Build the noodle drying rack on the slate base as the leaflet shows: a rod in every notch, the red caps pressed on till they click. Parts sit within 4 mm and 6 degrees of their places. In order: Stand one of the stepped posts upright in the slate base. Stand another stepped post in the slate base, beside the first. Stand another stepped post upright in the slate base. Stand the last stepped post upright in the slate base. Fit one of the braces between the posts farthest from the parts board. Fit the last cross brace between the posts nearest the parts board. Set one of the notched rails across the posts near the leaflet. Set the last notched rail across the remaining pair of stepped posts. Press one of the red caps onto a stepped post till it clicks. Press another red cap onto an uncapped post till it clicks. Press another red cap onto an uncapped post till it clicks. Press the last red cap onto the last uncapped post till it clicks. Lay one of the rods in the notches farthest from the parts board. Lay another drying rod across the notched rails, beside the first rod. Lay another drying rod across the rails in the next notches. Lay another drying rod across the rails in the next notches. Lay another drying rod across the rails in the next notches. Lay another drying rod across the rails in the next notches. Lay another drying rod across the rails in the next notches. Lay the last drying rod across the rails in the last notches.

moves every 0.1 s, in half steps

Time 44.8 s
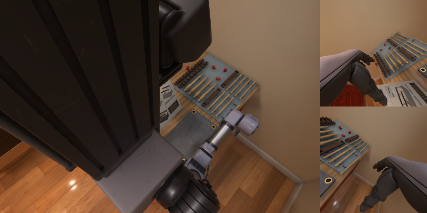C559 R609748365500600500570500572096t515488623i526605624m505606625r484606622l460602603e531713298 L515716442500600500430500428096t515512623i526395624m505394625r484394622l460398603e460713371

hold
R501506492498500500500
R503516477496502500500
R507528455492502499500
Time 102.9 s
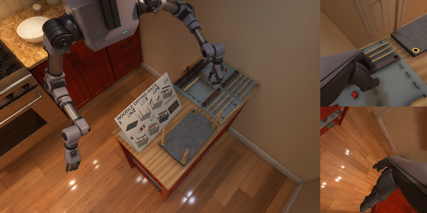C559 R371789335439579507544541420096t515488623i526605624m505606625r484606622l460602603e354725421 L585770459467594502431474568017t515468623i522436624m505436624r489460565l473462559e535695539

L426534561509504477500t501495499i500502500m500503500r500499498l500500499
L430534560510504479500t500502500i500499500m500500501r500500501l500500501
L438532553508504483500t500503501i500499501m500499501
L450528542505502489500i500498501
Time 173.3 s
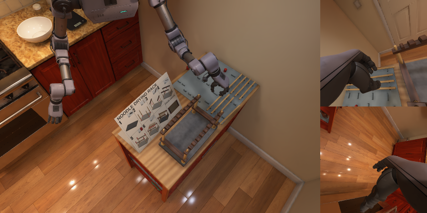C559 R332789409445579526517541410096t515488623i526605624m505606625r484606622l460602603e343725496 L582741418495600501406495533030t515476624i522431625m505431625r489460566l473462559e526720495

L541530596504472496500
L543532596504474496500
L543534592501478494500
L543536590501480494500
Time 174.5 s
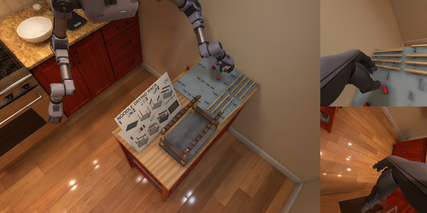C559 R332789409445579526516541410096t515488623i526605624m505606625r484606622l460602603e343725496 L609765477502600500400502499030t515476624i522431625m505431625r489460566l473462559e550697551

L542550588498498502500
L542548582500498502500
L541548580500498502500
L532542565
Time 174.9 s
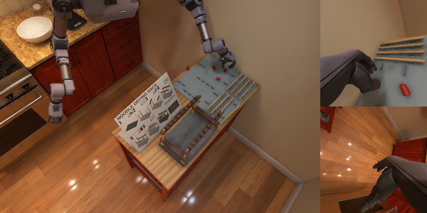C559 R332789409445579526516541410096t515488623i526605624m505606625r484606622l460602603e343725496 L620778497500600500400500497030t515476624i522431625m505431625r489460566l473462559e551692556

L524536548
L511530523
L503528508
L500516500
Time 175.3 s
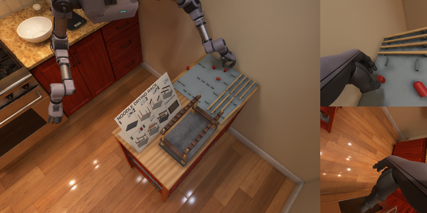C559 R332789409445579526516541410096t515488623i526605624m505606625r484606622l460602603e343725496 L623785504500600500400500497030t515476624i522431625m505431625r489460566l473462559e548697556

hold
L500500500
hold
L500502498
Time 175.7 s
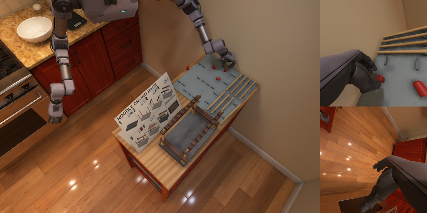C559 R332789409445579526516541410096t515488623i526605624m505606625r484606622l460602603e343725496 L623786504500600500400500497030t515476624i522431625m505431625r489460566l473462559e548697555

L500514500
L500528500502500500500
L498536500
L498532498
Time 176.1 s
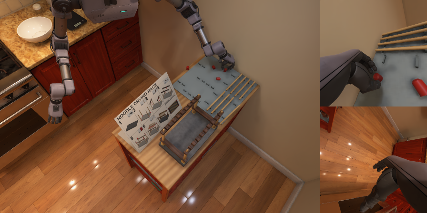C559 R332789409445579526516541410096t515488623i526605624m505606625r484606622l460602603e343725496 L623791504500600500400500497030t515476624i522431625m505431625r489460566l473462559e545703552

L500518500
hold
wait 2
L500500500t500499500i500501500m500502500
Lt500495500i500504500m500505500
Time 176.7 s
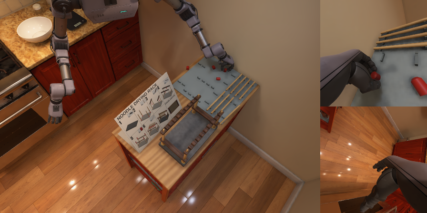C559 R332789409445579526516541410096t515488623i526605624m505606625r484606622l460602603e343725496 L623793504500600501400500497029t515476624i522431625m505431625r489460566l473462559e543705550

Li500504500
Lt500496500i500505500m500505500
Lt500496500i500505500m500505500
Lt500496500i500505500m500505500
